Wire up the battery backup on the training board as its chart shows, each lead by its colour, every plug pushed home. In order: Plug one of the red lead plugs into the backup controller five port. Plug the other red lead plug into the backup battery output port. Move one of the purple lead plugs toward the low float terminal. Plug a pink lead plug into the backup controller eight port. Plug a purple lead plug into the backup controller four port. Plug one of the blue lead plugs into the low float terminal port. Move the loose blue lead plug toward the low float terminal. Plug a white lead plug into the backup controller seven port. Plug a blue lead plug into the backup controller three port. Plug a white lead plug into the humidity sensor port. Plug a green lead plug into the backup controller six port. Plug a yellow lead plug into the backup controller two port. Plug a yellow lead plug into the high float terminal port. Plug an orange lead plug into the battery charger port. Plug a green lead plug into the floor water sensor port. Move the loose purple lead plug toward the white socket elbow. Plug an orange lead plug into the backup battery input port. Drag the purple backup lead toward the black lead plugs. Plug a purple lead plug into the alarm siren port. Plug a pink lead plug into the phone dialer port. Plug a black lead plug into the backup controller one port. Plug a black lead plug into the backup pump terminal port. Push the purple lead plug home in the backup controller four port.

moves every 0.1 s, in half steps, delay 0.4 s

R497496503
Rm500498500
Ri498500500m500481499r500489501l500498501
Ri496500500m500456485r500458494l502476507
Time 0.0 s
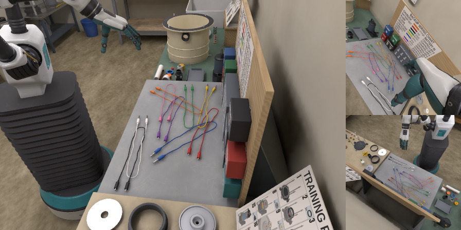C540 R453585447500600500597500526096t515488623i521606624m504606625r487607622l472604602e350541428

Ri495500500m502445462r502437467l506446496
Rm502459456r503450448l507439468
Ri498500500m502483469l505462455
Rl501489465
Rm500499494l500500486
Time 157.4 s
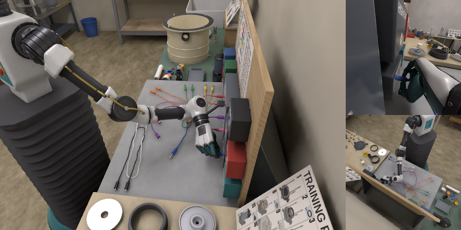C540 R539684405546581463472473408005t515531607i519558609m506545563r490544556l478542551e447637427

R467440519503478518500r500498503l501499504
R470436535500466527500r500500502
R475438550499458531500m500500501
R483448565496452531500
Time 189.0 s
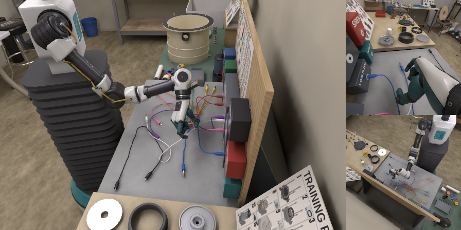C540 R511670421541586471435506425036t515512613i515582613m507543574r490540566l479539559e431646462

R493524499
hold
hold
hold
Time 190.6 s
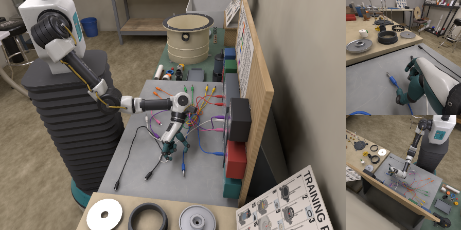C540 R499686408529584455416500446036t515512612i515582613m507543574r490540566l479539559e428647456

R509516484t501500500i500499500
R510518482t501501500
R509520484t500502499i500497499
R505522491t500509497i501491496m501500498r500500497l500500498
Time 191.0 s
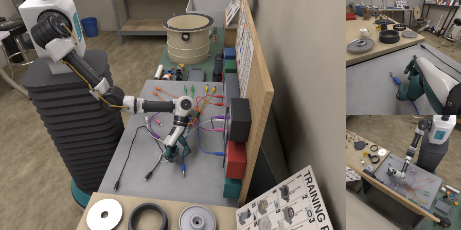C540 R501689404528584455415500447020t516522606i517571607m506543574r490540566l479539559e432645454

R501524498t500501500i500501500m501500500r500499500l500499500
R497522503i499503501m500500501
R497516503i499505502
Rt500498501l500500501
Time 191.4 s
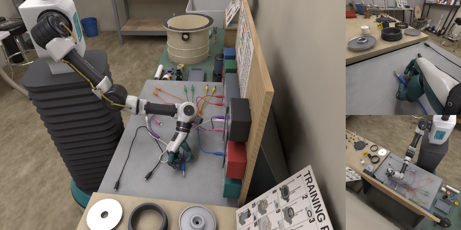C540 R504694401528584455415500447017t517524606i517569607m506543574r490541566l479539559e435643454

Rr500501500
hold
Rt499498501
Rt500503501i500496501
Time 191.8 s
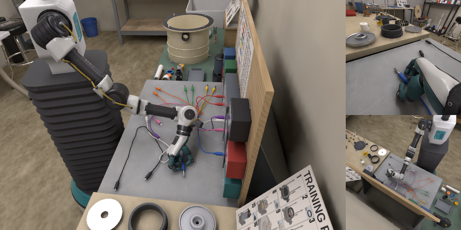C540 R504698401529584454415500447016t517526606i517570607m506543574r490540566l479538559e436641455

hold
Rt500504500i500496500
Ri501495500
hold
Rt500502500i501495500
Rt499497500i500495500
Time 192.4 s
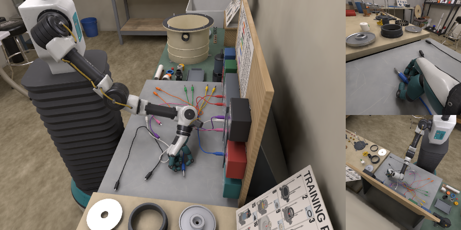C540 R504698401529584454415500447013t518527606i517567608m506543574r490540566l478539560e436641455

hold
Ri500496500
Ri500496501
Ri501496501
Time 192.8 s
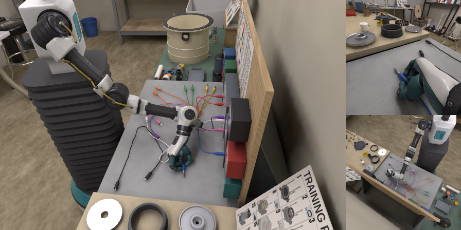C540 R504698401529584454415500447008t518530606i518563607m506543574r490541566l478539560e437641455

Ri501495501
Ri500499500
Rt501507498i501494496m500500498r500500499l501501499
Rt501515495i502488491m500500497r500500497l501500497
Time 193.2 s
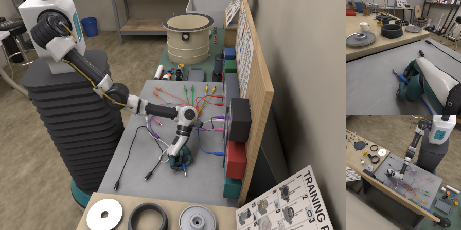C540 R504698401528584454415500447008t517527606i518558608m506543574r490540566l478539560e437641455

Rt502520492i504484488m500500497l501500497
Rm500500497r500500497l501500497
Rt502519491i504480487m500500497r500500497l501500497
R496502502m500500497r500500497
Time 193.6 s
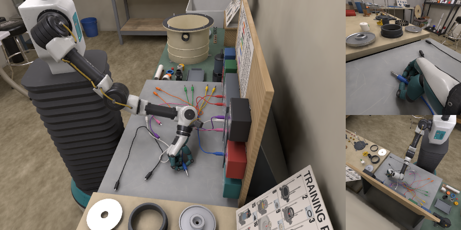C540 R504698401529584454415500447007t518527605i519555607m506543574r490541566l479539560e436641455

Rt503518490m500500497r500500497l500500498
hold
Ri505479485m500500497r500501497l500501498
hold
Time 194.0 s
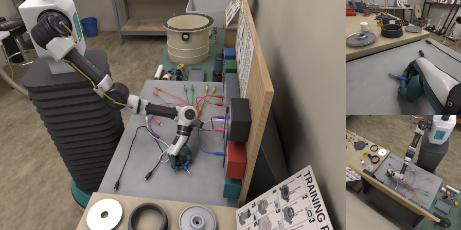C540 R504698401529584455415500447001t517533606i519556608m506543570r490540562l479539556e437641455

Rm500500497r500501498l500501498
R497502500
R496480502
R496450505501498498500m500501499r500501499l500501499
R501416511501490496500t502515491i504481487
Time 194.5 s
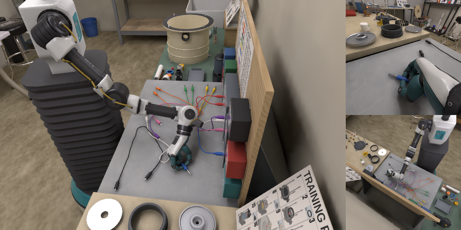C540 R504697401529584454415500447001t517534606i518556609m506543565r490541558l479540552e437641455

R503398524502482494500t501510494i503485491m500501499r499501498
R510392543504474493500t502512493i504484489m500501499r499501499
R518392561507466492500t502514492i504482488l500501500
R529404582508460491500t502516490i504480486
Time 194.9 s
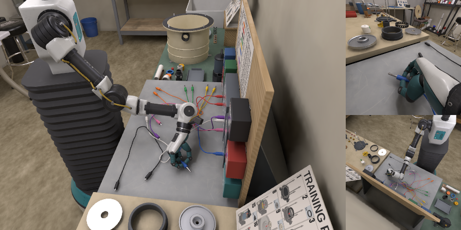C540 R504692401530584455416501446001t517534606i518556609m506544563r490542557l478541551e435642454

R535418597508456491500t502518489i505479484
R539434607509452492500
R543444612512450492500
R547462613514450493500
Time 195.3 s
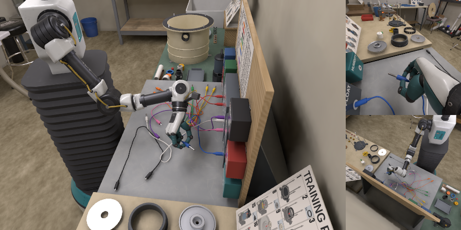C540 R507670411542584466429508430002t517534606i518556609m506545562r490543556l478542551e429647454

R553478613514450493500t502514491i504481487
R564502594512456495500t502510494i503485491m500500499r500501499l500500499
R574524565511466496500t502508495i503487492
R566532534507480498500t502510494i503485490
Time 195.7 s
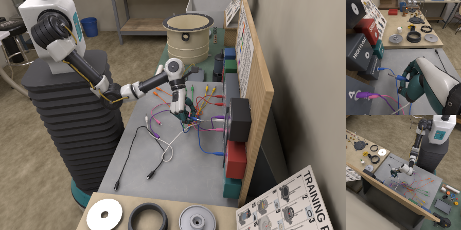C540 R516658434554583489457517411001t517534606i519556609m506545562r490543556l478542551e429648465

R550528512t502513492i504483488m500500501l501500501
R526516501t502515491i504481487
Rt502517490i505479485r500500501
R497498500
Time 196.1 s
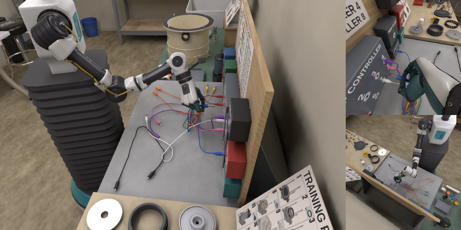C540 R530660452556582512483525405002t517534606i518556609m506545561r490543555l478542550e432645474

Rt502512492i504483488r500500499
Rt502508495i503487492m500500499l500500499
Rt501506496i502488493r500500499
hold
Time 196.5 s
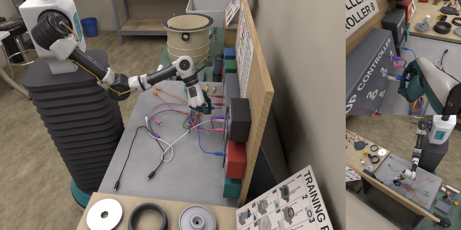C540 R535663453556582513485526405002t517534606i519556609m506545562r490543556l478542551e435643475

R503496500500498503500m500500501l500500501
R507494498501496508500
R510492498502496513500t503508494i495489492r500500501
R510492498
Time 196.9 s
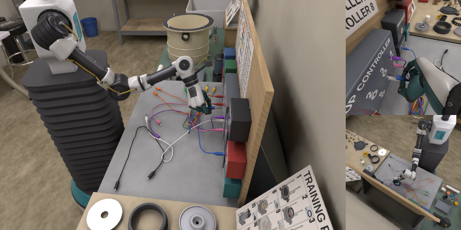C540 R535663452556582513485526405002t517533607i523556610m506545562r490543555l478542550e435643475

R507494498
R503498500
R504496501t502507495i502489493
R507496501
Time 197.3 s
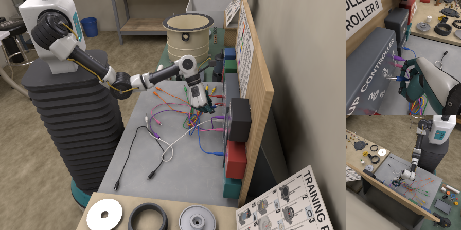C540 R537663452551585515485526405002t516533607i522555609m506545563r490543556l478542551e438641474

R499496502t502508495i502487493
Rt503510494i503486492
Rt502510494i502485491
hold
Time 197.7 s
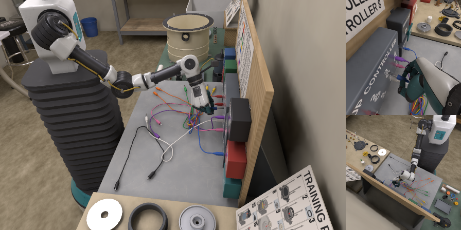C540 R538663452550585515485526405002t518534606i519556609m506545563r490543556l478542551e440639474

Ri503486491
hold
Rt502511493i503485490
R496494502t502514491i504483488
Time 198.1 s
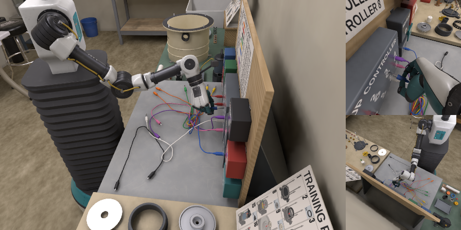C540 R538663452551585515485526405002t518533606i518556609m506545563r490543556l478542551e440639474

Rt502516490i504481487
R492496503i504480486
R489498504t501512493i503484490m500500499r500500499l501500499
Rt501507495i503488493
Ri502489493
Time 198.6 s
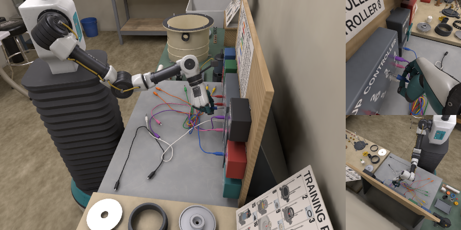C540 R538663452551585515485526405002t519534606i519556609m506545563r490543556l478542551e440639474

hold
Rm500500501
hold
R497498503
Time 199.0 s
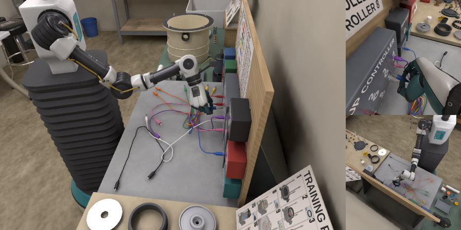C540 R536663452551585515485526405002t519533606i518556609m506545562r490543555l478542550e439640474

R499502504
R501506508
R501506508t499507496l500500501
R503502505
R504498501
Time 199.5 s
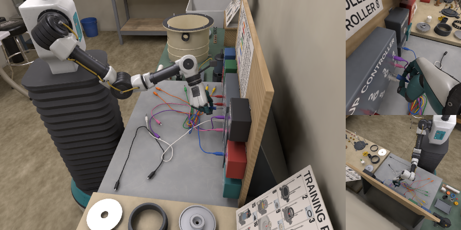C540 R537663452551585515485526405002t519533606i519556609m506545563r490543555l478542550e439640474

R506496500
R506496500
R506496500
R499496502t501508495i503487492
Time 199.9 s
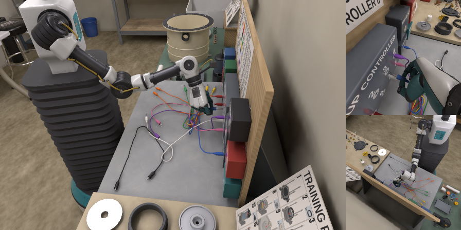C540 R537665453551585515485526405002t518533606i518556609m506545563r490543555l478542551e439640474

Rt502510494i503485491
R497496503
hold
hold
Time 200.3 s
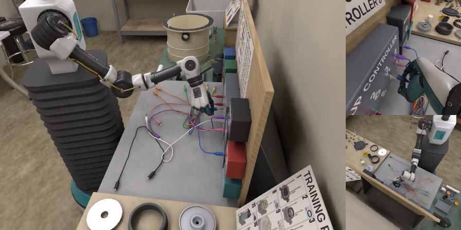C540 R538665453550585515485526405002t517534606i518556609m506545563r490543555l478542551e440639474

hold
Rt501508495i503487492
Rt500506496i502488493
R494494500
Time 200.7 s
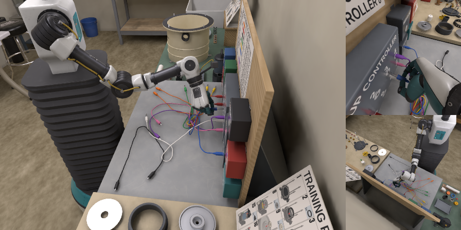C540 R538665453551585515485526405002t518534606i519556609m506545563r490543555l478542551e440640474

R492494501
R493494499
R496494499
R500494500
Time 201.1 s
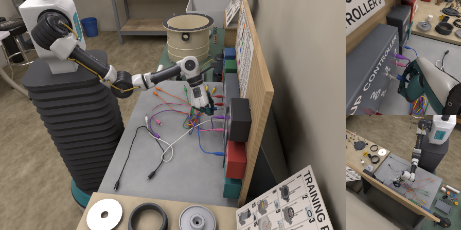C540 R538665453551585515485526405002t518534606i519556609m506545563r490543555l478542551e439640474

R503496500
R506496500
R506496500
R507494501t502507495
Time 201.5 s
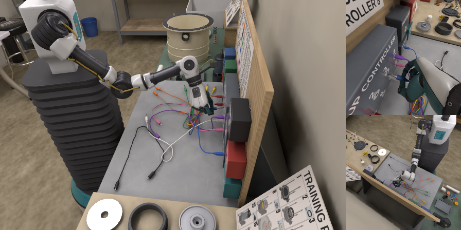C540 R537665452551585515485526405002t518533607i520556609m506545563r490543555l478542551e439640474

R497496503t502510494i501485491
Rt503510494
hold
R499496502
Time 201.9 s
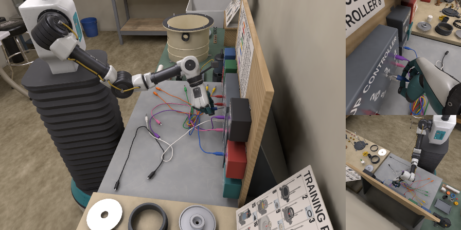C540 R538665452550585515485526405002t517534607i520556609m506545563r490543555l478542551e440639474

hold
hold
R496494502t501507495i502489493
R493496502
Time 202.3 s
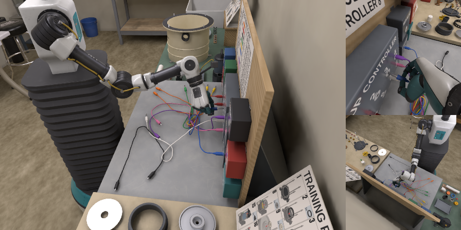C540 R538665452551585515485526405002t518533607i519555609m506545563r490543555l478542551e440639474

R492498501
R494504500
R497504497
R500502500
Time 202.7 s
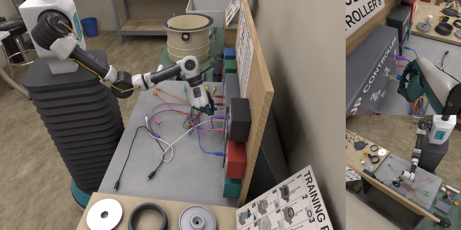C540 R538664452551585515485526405002t518533607i519556609m506545563r490543555l478542551e440639474

R503498500
R504496501
R506496500
R508496499t501508495i503487492
